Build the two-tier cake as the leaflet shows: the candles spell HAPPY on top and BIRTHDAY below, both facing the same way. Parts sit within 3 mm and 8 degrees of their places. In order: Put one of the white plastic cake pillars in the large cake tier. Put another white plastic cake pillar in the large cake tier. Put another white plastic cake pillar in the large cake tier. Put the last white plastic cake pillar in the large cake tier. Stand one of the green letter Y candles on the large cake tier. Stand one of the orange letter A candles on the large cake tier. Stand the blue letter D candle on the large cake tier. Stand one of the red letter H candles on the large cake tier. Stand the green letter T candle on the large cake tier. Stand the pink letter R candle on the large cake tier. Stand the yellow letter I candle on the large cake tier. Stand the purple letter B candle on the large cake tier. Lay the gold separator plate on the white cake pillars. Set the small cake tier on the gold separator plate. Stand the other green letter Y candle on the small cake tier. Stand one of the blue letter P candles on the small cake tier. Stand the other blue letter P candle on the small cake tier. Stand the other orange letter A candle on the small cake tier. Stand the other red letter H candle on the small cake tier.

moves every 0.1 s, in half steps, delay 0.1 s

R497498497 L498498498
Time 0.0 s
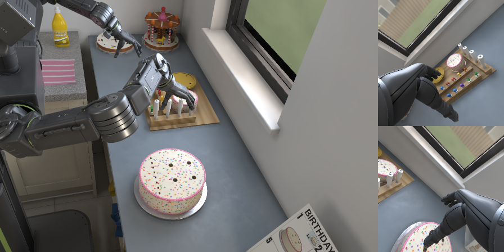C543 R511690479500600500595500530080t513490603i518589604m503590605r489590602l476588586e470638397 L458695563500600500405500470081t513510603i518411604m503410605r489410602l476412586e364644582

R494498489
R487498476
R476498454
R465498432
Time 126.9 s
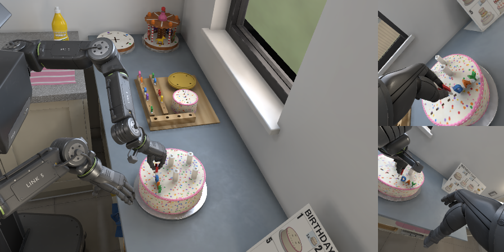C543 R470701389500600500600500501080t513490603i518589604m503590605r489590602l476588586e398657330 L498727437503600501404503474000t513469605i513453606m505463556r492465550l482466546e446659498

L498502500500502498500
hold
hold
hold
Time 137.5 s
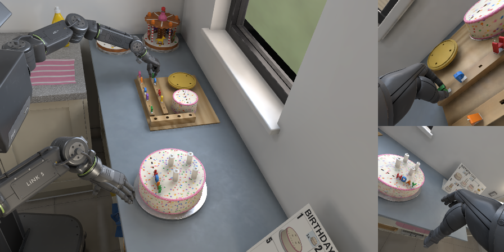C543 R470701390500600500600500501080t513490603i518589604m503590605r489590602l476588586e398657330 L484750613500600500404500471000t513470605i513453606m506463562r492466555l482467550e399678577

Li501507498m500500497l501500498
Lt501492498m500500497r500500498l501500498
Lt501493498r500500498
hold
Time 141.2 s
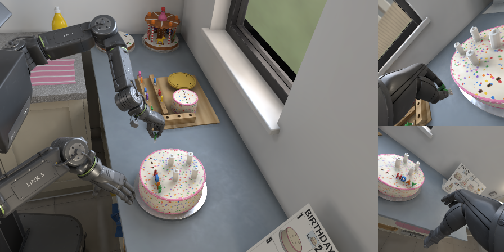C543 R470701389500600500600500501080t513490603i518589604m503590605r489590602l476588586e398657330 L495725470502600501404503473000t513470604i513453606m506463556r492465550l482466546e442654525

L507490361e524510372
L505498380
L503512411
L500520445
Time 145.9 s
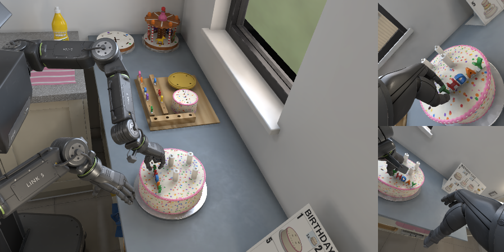C543 R470701389500600500600500501080t513490603i518589604m503590605r489590602l476588586e398657330 L497732444503600499404503473011t513477604i513444606m505464562r492466555l482467549e446660506

L480474607e486468595
L475488630e478474615
L472500643e470480619
L470506646500498502500
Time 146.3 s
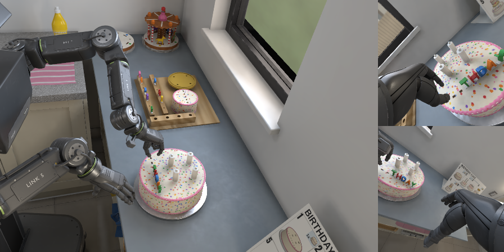C543 R470701390500600500600500502080t513490603i518589604m503590605r489590602l476588586e398657330 L494728461504600499404503473011t513477604i513444606m505463562r492466555l482467550e443655523

L470508646
L470508646e445498622
L470508648e436500618
L470508648500500502500e427506616
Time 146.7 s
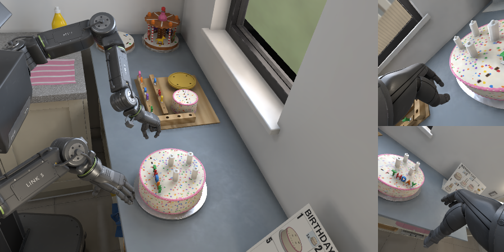C543 R470701389500600500600500502080t513490603i518589604m503590605r489590602l476588586e398657330 L490730484503600499404503473011t513477604i513444606m505463562r492466555l482467550e435654544

L470508646e417530618
L470508646e406546616
L470508646500498502500e398556608
L470508648e392554595
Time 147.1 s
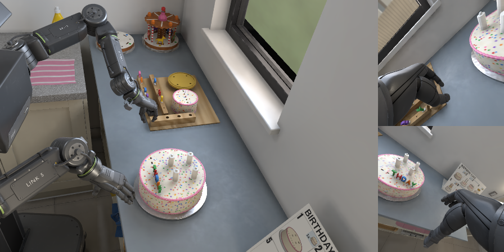C543 R470701390500600500600500502080t513490603i518589604m503590605r489590602l476588586e398657330 L485731508503600499404502473011t513477604i513444606m505463562r492466555l482467550e420660564

L470508646e389552581
L472506645
L470506646502500502500
L470508646
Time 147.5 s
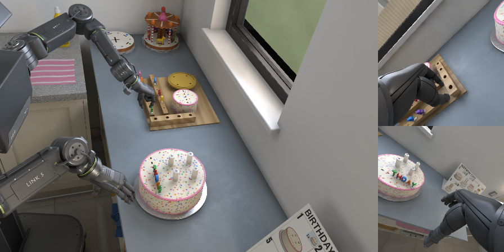C543 R470701390500600500600500502080t513490603i518589604m503590605r489590602l476588586e398657330 L481732533502600499404501472011t513477604i513444606m505463562r492466555l482467550e401668576

L472508645
L472508645
L472506645
L470506646500498500500
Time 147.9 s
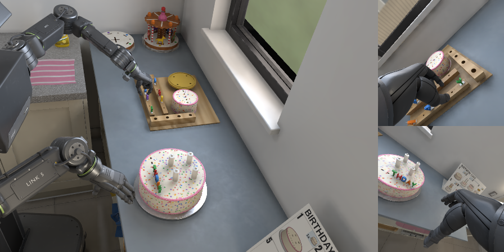C543 R470701390500600500600500502080t513490603i518589604m503590605r489590602l476588586e398657330 L477734557501600499404501473011t513477604i513444606m505463562r492466555l482467550e385673581

L470506646
L470506646502498502500
L472508643
L472506643
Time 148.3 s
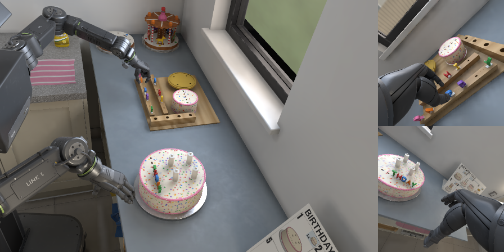C543 R470701390500600500600500501080t513490603i518589604m503590605r489590602l476588586e398657330 L472735581500600499404500472011t513477604i513444606m505463562r492466555l482467550e376676583

L471506641
L471506641
L476508624
L481516594
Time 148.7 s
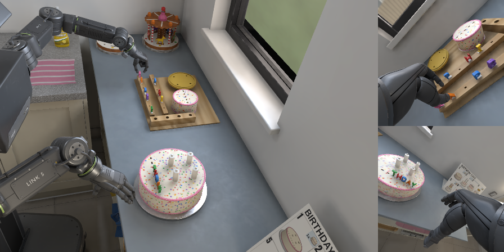C543 R470701390500600500600500501080t513490603i518589604m503590605r489590602l476588586e398657330 L468737604500600499404500472011t513477604i513444606m505463562r492466555l482467550e375676583

L488520560
L492518530
L496510511
hold
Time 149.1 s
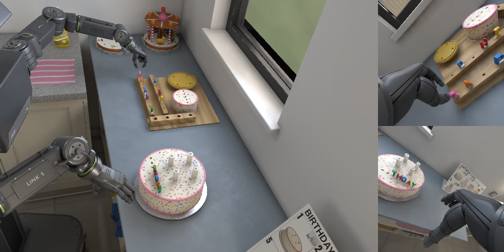C543 R470701390500600500600500501080t513490603i518589604m503590605r489590602l476588586e398657330 L467740614500600500404500472011t513477604i513444606m505463562r492466555l482467550e377676582

hold
hold
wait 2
L499498496
L499498494
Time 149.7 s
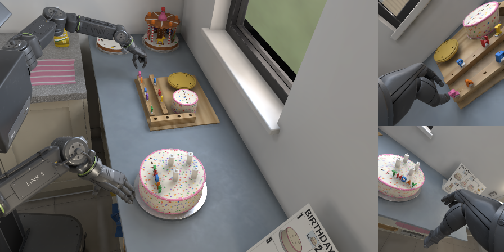C543 R470701390500600500600500501080t513490603i518589604m503590605r489590602l476588586e398657330 L466740615500600500404500471011t513477604i513444606m505463562r492466555l482467550e377676582

hold
hold
L497498497
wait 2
L499514496t500498500i500503500
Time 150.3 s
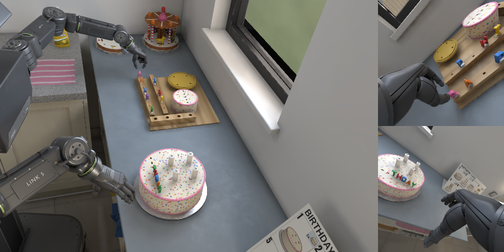C543 R470701390500600500600500501080t513490603i518589604m503590605r489590602l476588586e398657330 L466740614500600500404500471011t513477604i513444606m505463562r492466555l482467550e377676582

L499532496500498500500t500497499i500504499
L497548497t500494498i501507498m500500498r500500498l501500498
L498552498t500496500i501504500m500501500r499500500l501500500
L498540498500500500500m500500501
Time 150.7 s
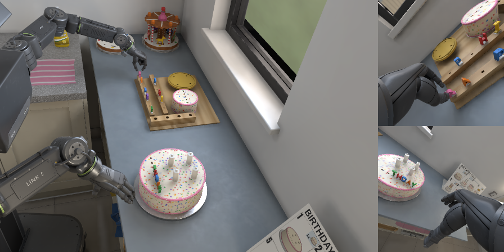C543 R470701390500600500600500501080t513490603i518589604m503590605r489590602l476588586e398657330 L466746614500600500404500471004t513473603i513449604m505463562r492466554l482467549e379676582

L498526498i500501501m500500501r500500501l500500501
Lt500497500i500504500
Lt500496500i500505500
Lt500496500i500505500
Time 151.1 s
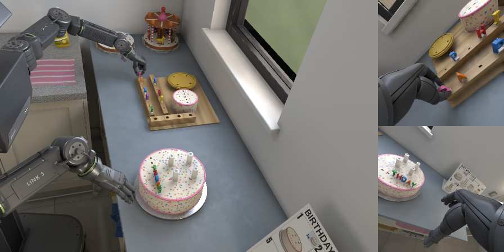C543 R470701390500600500600500501080t513490603i518589604m503590605r489590602l476588586e398657330 L466750614500600500404500471001t513471604i513452605m505463562r492467555l482467550e381677582

Lt500499500i500502499
Lt500495498i501506497m500500498r500499499l500500499
Lm500500497r500500498l500500498
Lt501493498i501507498r500500497
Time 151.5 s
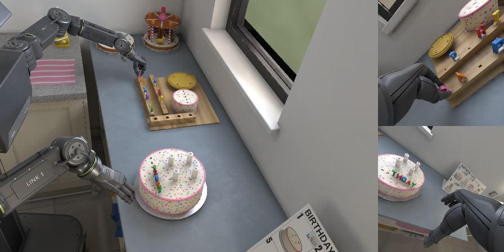C543 R470701390500600500600500501080t513490603i518589604m503590605r489590602l476588586e398657330 L466750614500600500404500471000t512470604i514453605m505463561r492466555l482467549e381677582

Lm500500497l501500498
Lm500500497r500500498l501500498
Lr500500498
hold
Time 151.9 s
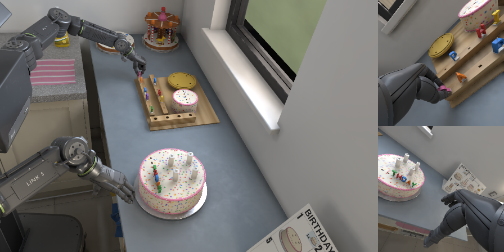C543 R470701390500600500600500501080t513490603i518589604m503590605r489590602l476588586e398657330 L466750614500600500404500471000t513470604i514453605m505463558r492466552l483467547e381677582

Lm500500498r500499498l500499499
hold
hold
L498480498
L498462498
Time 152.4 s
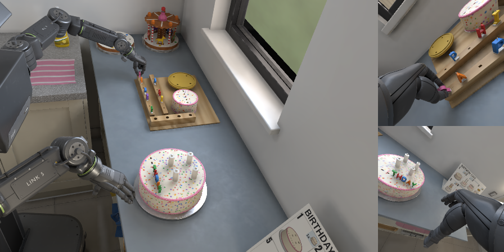C543 R470701390500600500600500501080t513490603i518589604m503590605r489590602l476588586e398657330 L466750614500600500404500471000t513470604i514454605m505463556r492466550l482466546e381677582

L501438496
L505424487498500502500
L524420460497502503500
L542430431493504504500
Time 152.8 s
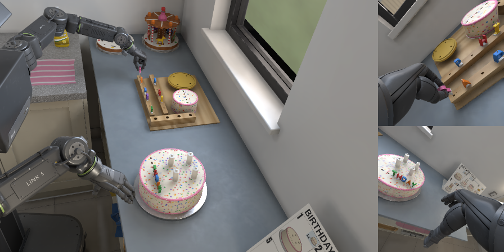C543 R470701390500600500600500501080t513490603i518589604m503590605r489590602l476588586e398657330 L468739612499600499404499471000t513470604i514454605m505463556r492466550l482466546e378676582

L560450407491504504500
L571470393491506504500
L575484384489506504500e566482486
L577490381489506504500e574480482
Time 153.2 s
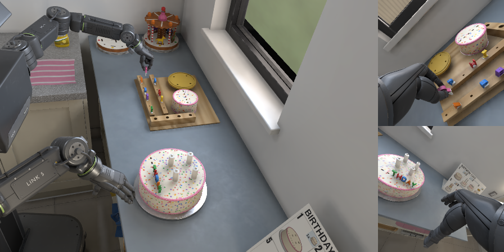C543 R470701390500600500600500501080t513490603i518589604m503590605r489590602l476588586e398657330 L479733595497600494404495474000t513470604i514454605m505463556r492466550l482466546e385674581

L574490380489506504500e577480479
L570490379491504504500e579484477
L565490375491504504500e580484472
L563490374493504504500e579484469
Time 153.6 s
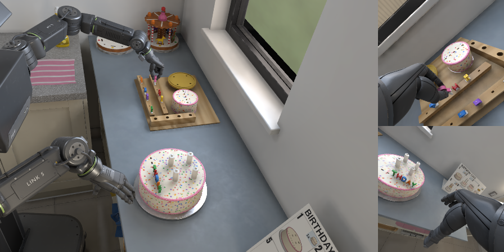C543 R470701390500600500600500501080t513490603i518589604m503590605r489590602l476588586e398657330 L491732575494599488403491477000t513470604i514454605m505463556r492466550l482466546e397670578

L556492371493504506500e576484465
L552490370495504505500e574484462
L547490367495504505500e573484458
L542490364497502505500e573480451
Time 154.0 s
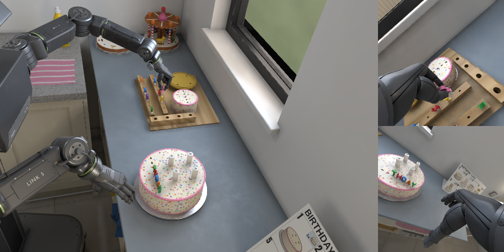C543 R470701390500600500600500501080t513490603i518589604m503590605r489590602l476588586e398657330 L500730554490598485403487480000t513470604i514454605m505463556r492466550l482466546e410668572

L536490363499502504500
L532490362499502504500
L525490362501502504500
L521490360e570482434
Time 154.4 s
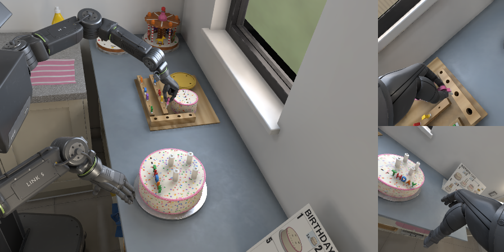C543 R470701390500600500600500501080t513490603i518589604m503590605r489590602l476588586e398657330 L506729532487598485403484481000t513470604i514454605m505463556r492466550l482466546e421665563

L515490360502500502500
L508488359504500501500
L502488358506498499500
L496488358507498496500e554484421
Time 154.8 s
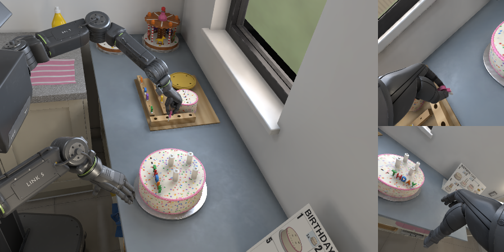C543 R470701390500600500600500501080t513490603i518589604m503590605r489590602l476588586e398657330 L508728508486598487403484480000t513470604i514454605m505463556r492466550l482466546e431662552

L490488357507498496500e553482413
L484488358507498494500e548480410
L476488360509498492500e543480407
L470488361508498490500e539482404
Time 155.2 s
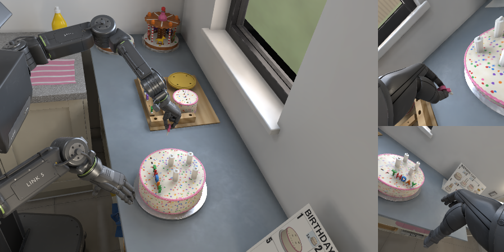C543 R470701390500600500600500501080t513490603i518589604m503590605r489590602l476588586e398657330 L507726485489599492403487478000t513470604i514454605m505463556r492466550l482466546e439658538

L464488362509498486500e532484403
L459488366509496484500e527486400
L455488368509496484500e522486395
L455490377507496484500
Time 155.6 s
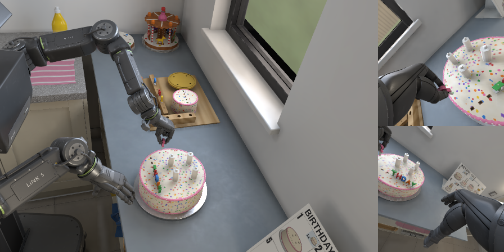C543 R470701389500600500600500501080t513490603i518589604m503590605r489590602l476588586e398657330 L501724462497600497403497476000t513470604i514454605m505463556r492466550l482466546e444655522

L462504402505498487500
L471516433504500491500
L482520465503500493500
L491516488
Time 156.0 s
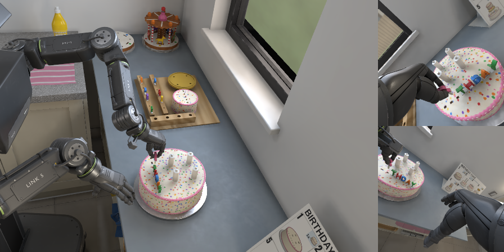C543 R470701389500600500600500501080t513490603i518589604m503590605r489590602l476588586e398657330 L496726449503600501403503475000t513470604i514454605m505463556r492466550l482466546e445656510

hold
L498504500500500500500
hold
hold
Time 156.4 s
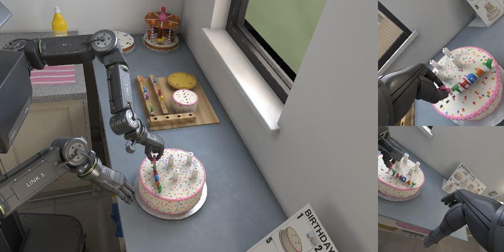C543 R470701390500600500600500501080t513490603i518589604m503590605r489590602l476588586e398657330 L496727448504600501403504475000t513470604i514454605m505463556r492466550l482466546e446657509

hold
hold
hold
L497498505
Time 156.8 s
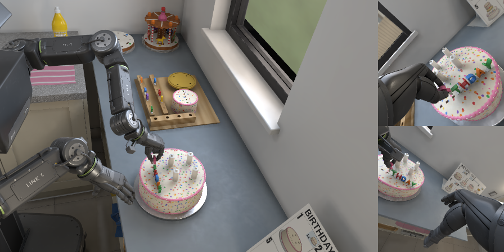C543 R470701389500600500600500501080t513490603i518589604m503590605r489590602l476588586e398657330 L496727448504600501403504475000t513470604i514454605m505463556r492466550l482466546e446657509

L497498507
L497498507
hold
hold
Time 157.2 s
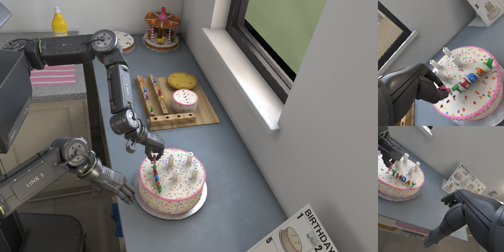C543 R470701389500600500600500501080t513490603i518589604m503590605r489590602l476588586e398657330 L496727449504600501403504475000t513470604i514454605m505463556r492466550l482466546e446657509

hold
L495504503500496502500
L493508504503494503500
L493514504
L497518503
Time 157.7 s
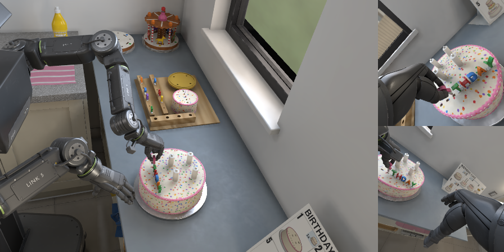C543 R470701389500600500600500501080t513490603i518589604m503590605r489590602l476588586e398657330 L495728449502600502404503473000t513470604i514454605m505463556r492466550l482466546e446658509

Lt502493498i501505498l500500499
hold
hold
L496500501
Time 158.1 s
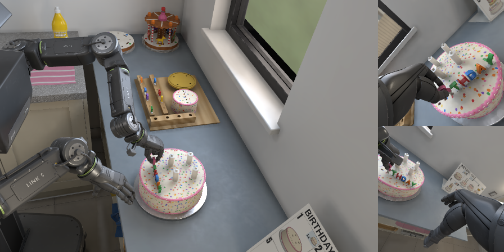C543 R470701389500600500600500501080t513490603i518589604m503590605r489590602l476588586e398657330 L496730449502600502404503472000t513470604i514453605m505463556r492466550l482466545e446659508

hold
hold
hold
L497504503
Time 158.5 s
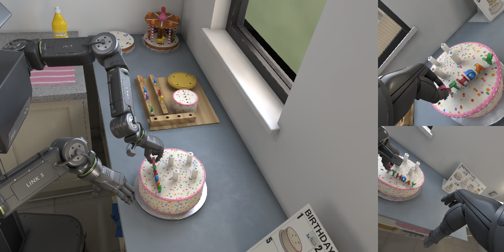C543 R470701389500600500600500501080t513490603i518589604m503590605r489590602l476588586e398657330 L495730449502600502404503472000t513470604i514453605m505463556r492466550l482466545e446659508

L497512503
L497518503
L498520502t501495499i501505499
L498516502t500498500i500502500
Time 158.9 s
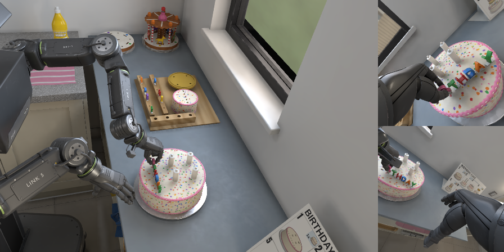C543 R470701389500600500600500501080t513490603i518589604m503590605r489590602l476588586e398657330 L495733449502600502404503472000t513470604i514453605m505463556r492466550l482466545e446660508

L498510502t500501500i500499500
L497506503t500502500
Li500498499e501500494
Lt500503500i499497500
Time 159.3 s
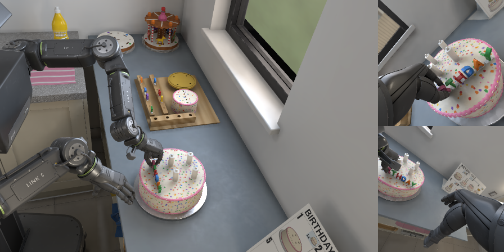C543 R470701389500600500600500501080t513490603i518589604m503590605r489590602l476588586e398657330 L495735449502600502404503472002t513472605i514452605m505463556r492465550l482466545e447661508

Lt500505500i499493500m500500501r500500501l500500501
Lm500499503r500501503l500501502
Lr500501504
Lm500499503l501501502
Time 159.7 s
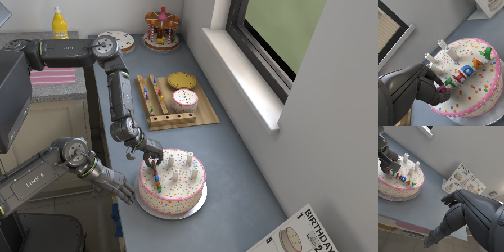C543 R470701389500600500600500501080t513490603i518589604m503590605r489590602l476588586e398657330 L495735449502600502404503472010t513476605i513445605m505463558r492466552l482467546e446661507

Lm500500502r499500503l501501502
Lm500500502l500500501
Ll500500501
L499488504m500500502l500500501
L497472507r500500501
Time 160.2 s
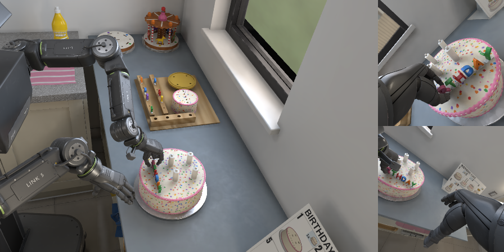C543 R470701389500600500600500501080t513490603i518589604m503590605r489590602l476588586e398657330 L495734449502600502404503472010t513477605i513445606m505462560r491466555l482468548e446661507

L492462530l500500501
L485464565m500501501e488468560
L481476600e483470590
L478492625e474474608
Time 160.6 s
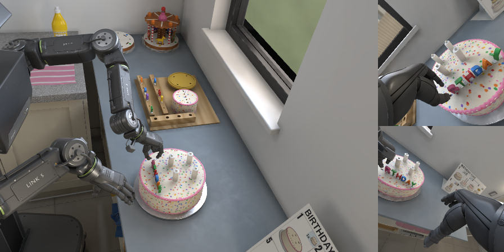C543 R470701389500600500600500502080t513490603i518589604m503590605r489590602l476588586e398657330 L494729457503600502404503472010t513477605i513445605m506463562r491467556l482468549e445656516

L474502637498500502500
L473508641
L475510640
L477510640500498502500e445502614
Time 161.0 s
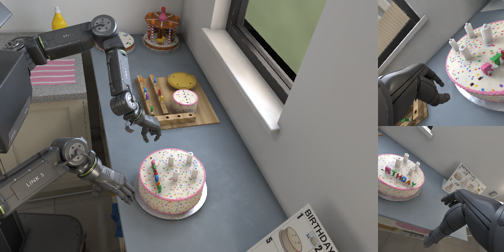C543 R470701390500600500600500502080t513490603i518589604m503590605r489590602l476588586e398657330 L490730480502600501404502472010t513477605i513445605m506464562r491466556l482468549e439654536

L482510643500498502500e437502608
L486510642l500500501e429516609
L490512641e423536609
L496512642e416552606
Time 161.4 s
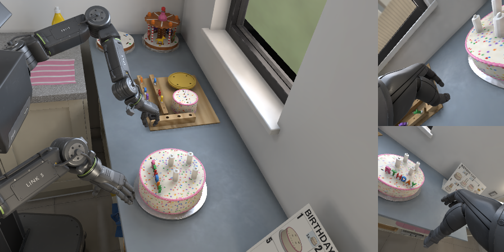C543 R470701390500600500600500502080t513490603i518589604m503590605r489590602l476588586e398657330 L488732503501600501404501472010t513477605i513445605m506464562r491466556l482468550e427657555

L502512643
L507510644500498500500
L512510643e427542561
L518510641e435536549
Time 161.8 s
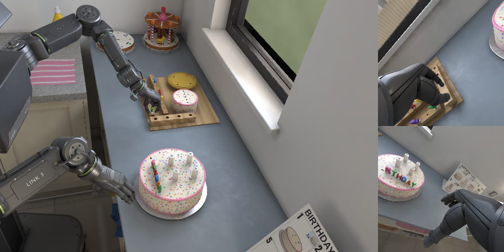C543 R470701390500600500600500502080t513490603i518589604m503590605r489590602l476588586e398657330 L489734526501600501404501471010t513477605i513445605m506464562r491466556l482468550e414664569

L523510642500500500500e444522537
L525510642
L526508640500498500500
L525508636500498500500
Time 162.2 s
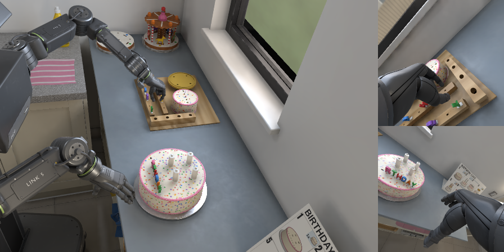C543 R470701390500600500600500501080t513490603i518589604m503590605r489590602l476588586e398657330 L494736549500600500404500471010t513477605i513445605m506464562r491466556l482468550e406668574

L521512618
L515520589
L508522558
L504518528
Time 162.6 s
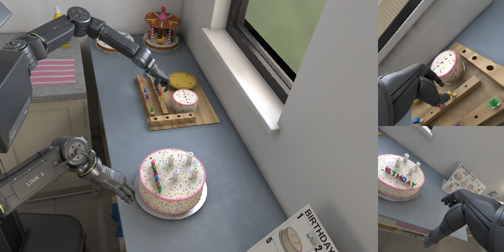C543 R470701390500600500600500501080t513490603i518589604m503590605r489590602l476588586e398657330 L497739566500600500404500471010t513477605i513445605m506464562r491466556l482468550e405670575

L500510510500500500500
hold
L498500500
hold
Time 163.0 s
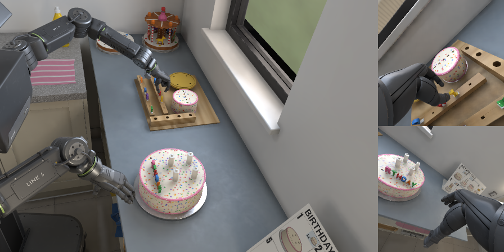C543 R470701390500600500600500501080t513490603i518589604m503590605r489590602l476588586e398657330 L497740568500600500404500471010t513477605i513445605m506464562r491466556l482468550e405670575

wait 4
L497498495
hold
hold
hold
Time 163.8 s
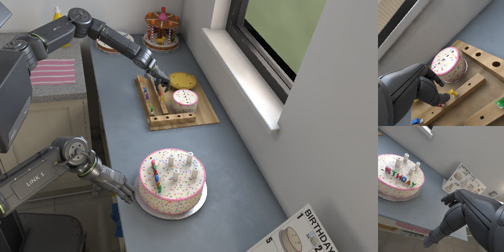C543 R470701390500600500600500501080t513490603i518589604m503590605r489590602l476588586e398657330 L497740567500600500404500471010t513477605i513445605m506464562r491466556l482468550e405670575

hold
L500516498t499497499i500503499
L500534498t500493498i501507498m500500498r500500498l501499498
L500550498t500498500i500502500m499500500r500500499l500499500
L500554498t500496499i500503499m500500499r500500498l500499499
